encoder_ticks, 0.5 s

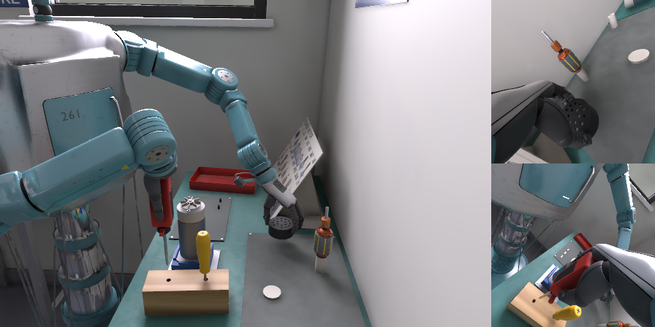R joints 51 23 -44 93 89 -97 -63, 395 -74 256, -3 4 -100, -48 87 5, 36, tips 15 19 124, 24 70 125, 6 70 126. L joints 68 42 -104 79 31 -38 75, 542 264 65, -1 0 -100, -100 -1 1, 67, tips 15 -7 124, 24 -88 125, 6 -89 125. Torso joints 434. Base. Camera 832 -574 619, -40 83 -38, 90 44 1
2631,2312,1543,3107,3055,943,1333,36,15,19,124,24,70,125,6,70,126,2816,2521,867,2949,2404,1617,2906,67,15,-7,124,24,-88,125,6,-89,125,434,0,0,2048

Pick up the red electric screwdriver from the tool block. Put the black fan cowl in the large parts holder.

2631,2312,1544,3108,3056,943,1334,21,17,51,115,22,55,121,5,54,120,2761,2475,876,2851,2363,1672,2927,52,18,-41,119,23,-72,124,6,-72,122,434,0,0,2048
